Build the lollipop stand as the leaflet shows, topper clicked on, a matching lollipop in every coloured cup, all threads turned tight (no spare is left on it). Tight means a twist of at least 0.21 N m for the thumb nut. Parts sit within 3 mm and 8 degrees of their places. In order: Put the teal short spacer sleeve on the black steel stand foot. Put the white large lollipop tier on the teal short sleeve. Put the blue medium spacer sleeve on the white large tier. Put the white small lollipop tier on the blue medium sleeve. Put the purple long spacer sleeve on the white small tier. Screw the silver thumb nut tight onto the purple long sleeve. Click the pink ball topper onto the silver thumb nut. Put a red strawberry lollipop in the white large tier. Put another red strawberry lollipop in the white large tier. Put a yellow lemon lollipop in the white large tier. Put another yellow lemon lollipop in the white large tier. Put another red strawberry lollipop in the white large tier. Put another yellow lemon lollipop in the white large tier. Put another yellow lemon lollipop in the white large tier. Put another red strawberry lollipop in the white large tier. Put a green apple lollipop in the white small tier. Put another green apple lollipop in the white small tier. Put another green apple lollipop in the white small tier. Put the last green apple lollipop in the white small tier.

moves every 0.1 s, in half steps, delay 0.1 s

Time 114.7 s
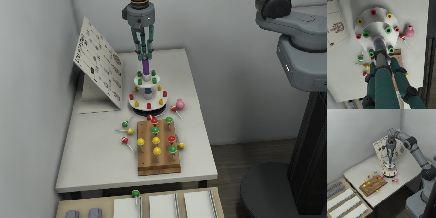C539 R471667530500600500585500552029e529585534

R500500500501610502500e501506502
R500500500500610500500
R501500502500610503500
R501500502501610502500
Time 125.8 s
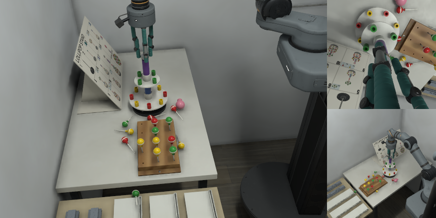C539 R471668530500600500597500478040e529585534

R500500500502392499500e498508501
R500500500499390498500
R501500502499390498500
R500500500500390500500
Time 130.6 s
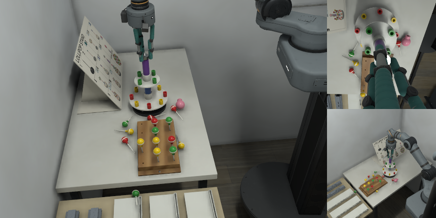C539 R471668530500600500565500576029e529585534

R501500502501610502500
R501500502500610500500
R501500502501610502500e501504502
R501500502501610502500
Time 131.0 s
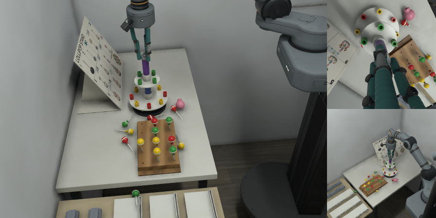C539 R471668530500600500600500504029e529585534

R501500502500610503500
R501500502498610501500
R501500502500610500500
R501500502500610500500
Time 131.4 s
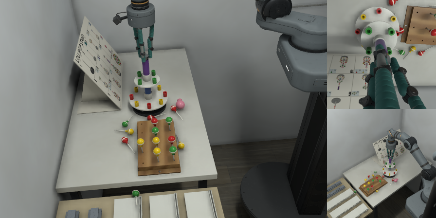C539 R471668530500600500571500430029e529585534

R503500500500610500500
R503500500500598500500e502504503
R503500500500578500500
R503500500500552500500
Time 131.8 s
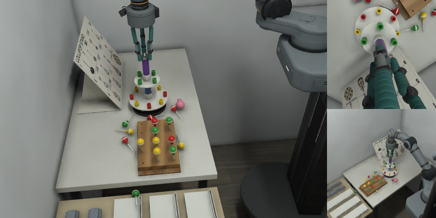C539 R471668530500600500504500400029e529585534

R503500500500524500500
hold
hold
R503500500500500500510
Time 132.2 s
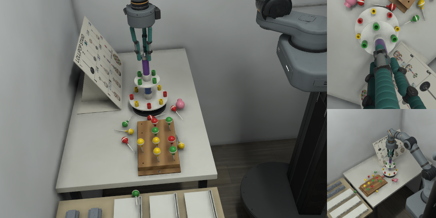C539 R471668530500600500487500401029e529586535

hold
hold
hold
R500500500500494500500
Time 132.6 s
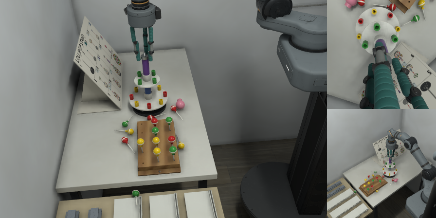C539 R471668530500600500487500401040e529585535

R500500500500474500500
R500500500500448500500
R500500500500420500500
R499500498500400500500
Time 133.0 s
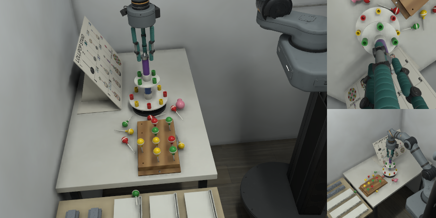C539 R471668531500600500514500401040e530585535

R499500498502392499500
R500500500502388499500
R500500500500388500500e500504503
R500500503500388500500
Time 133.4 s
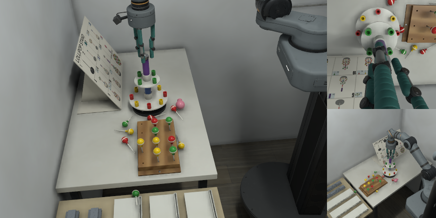C539 R471668530500600500581500442040e529585534

R501500502500390500500
R500500500499388498500
R499500498500388497500
R499500498502390499500
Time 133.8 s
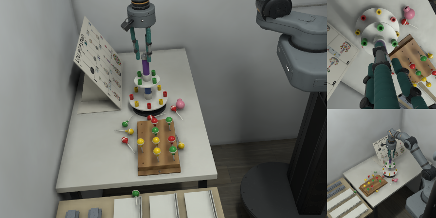C539 R471668531500600500598500521040e530585535

R500500500500390500500
R501500502500388500500e501506504
R501500502500388500500
R500500500500388497500
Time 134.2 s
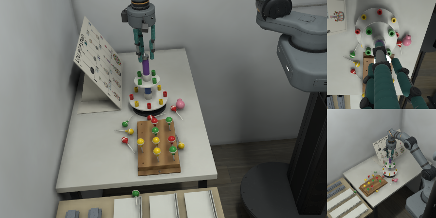C539 R471668530499600500551500586040e530585534

R499500498500390497500
R499502498499390498500
R501500502500388500500
R501498502500392500500
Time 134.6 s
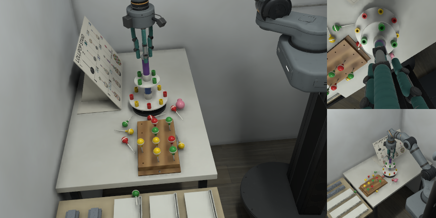C539 R471668530500600500471500596040e529585534

R500500500500410500500
R500502500502432499500
R500500500502462499500
hold
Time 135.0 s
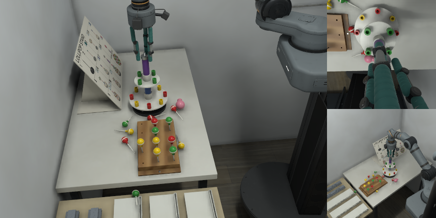C539 R471668530500600500421500562040e530585534

R500500500
R500502500500500500483
hold
hold
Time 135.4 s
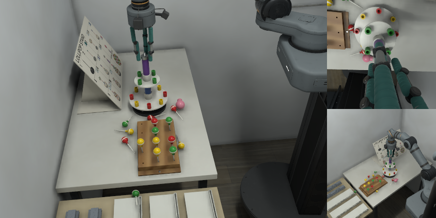C539 R471668531500600500420500560036e529585534

hold
hold
hold
R503498500500506500500
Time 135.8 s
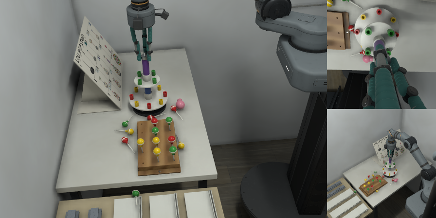C539 R471668530500600500420500560030e529585534

R503498500500524500500e501506504
R503498500500548500500
R503498500500572500500
R503498500500592500504
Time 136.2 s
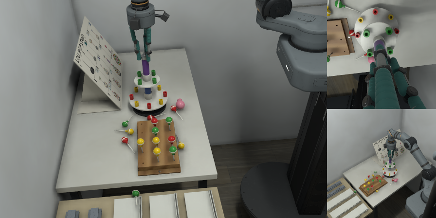C539 R471668530500600500437500578029e529585534

R503498500498600501500
R503498500498602501500
R503498500500602500500
R503498500500602500500
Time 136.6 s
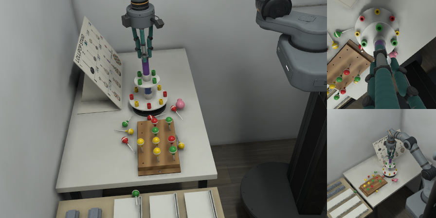C539 R471668530500600500505500600029e529585534

R503498500500602500500
R503498500501602502500e504504502
R502500499501600502500
R502500499500600503500
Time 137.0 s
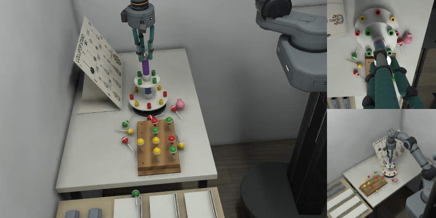C539 R471668530500600500572500570029e529585534

R502500499498600501500
R502500499500602500500
R500500500500602500500
R500500500500600500500
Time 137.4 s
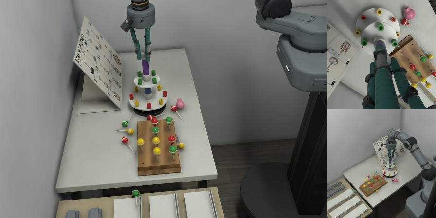C539 R471668530500600500600500502029e529585534

R500500500500600500500
R500500500501600502500
R500500500501586502500e504502502
R500500500500566500500
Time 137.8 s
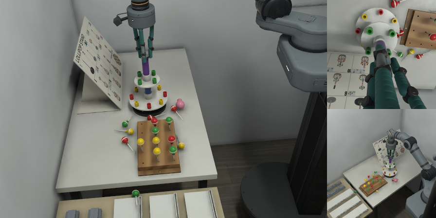C539 R471668530500600500578500437030e529585534

R500500503500540500500
hold
hold
hold
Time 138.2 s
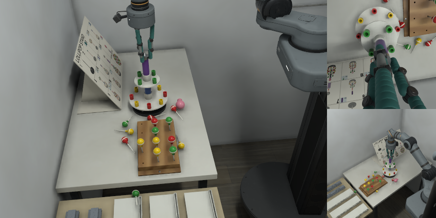C539 R471668530500600500562500421029e529586534

R503500500500502500516
R503502500
hold
hold
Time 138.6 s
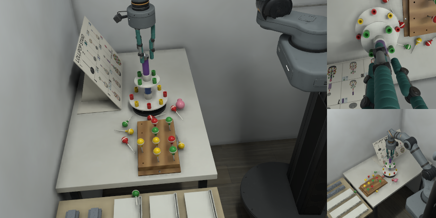C539 R471669530500600500561500421041e530585534

hold
hold
hold
hold
R500490500
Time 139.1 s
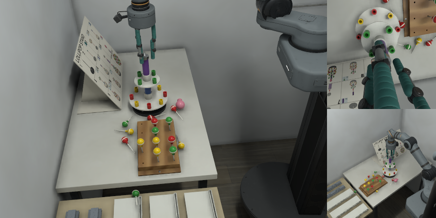C539 R471669530500600500561500421046e530586534

R500480500500502500500
R503468500497504500500
R504464499497508500506
R510470497496520498500
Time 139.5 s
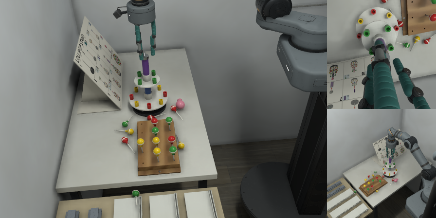C539 R472664530500600499559499420046e530584535

R515482494494530499500
R520492493492534499500
R523498494492536499500
R525506494490538497500
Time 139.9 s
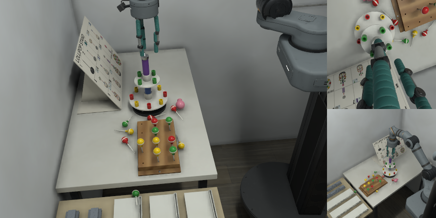C539 R475660529500600495541495409052e533581536

R527512493490536497500
R528518495490536497500
R530524494492536496500
R533528494491536494500
